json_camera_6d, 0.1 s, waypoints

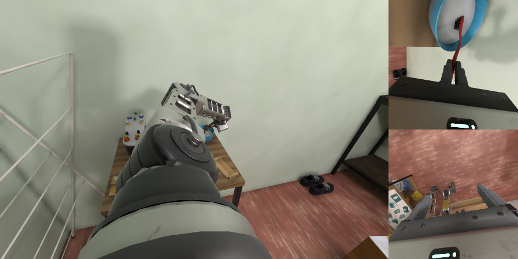R 382 398 -97, 0 85 53, 18 52 -83, 110. L 125 -26 892, 0 21 98, -37 -91 19, 9. Base. Head 80 32. Camera 548, 0 -85 -53
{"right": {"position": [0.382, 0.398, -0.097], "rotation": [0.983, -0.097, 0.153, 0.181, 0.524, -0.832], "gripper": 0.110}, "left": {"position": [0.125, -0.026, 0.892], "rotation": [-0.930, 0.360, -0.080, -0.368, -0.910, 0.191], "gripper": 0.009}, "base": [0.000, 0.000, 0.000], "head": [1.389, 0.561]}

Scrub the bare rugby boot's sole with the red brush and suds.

{"right": {"position": [0.382, 0.398, -0.098], "rotation": [0.983, -0.097, 0.153, 0.181, 0.524, -0.833], "gripper": 0.110}, "left": {"position": [0.125, -0.019, 0.896], "rotation": [-0.931, 0.356, -0.081, -0.365, -0.911, 0.192], "gripper": 0.000}, "base": [0.000, 0.000, 0.000], "head": [1.381, 0.561]}
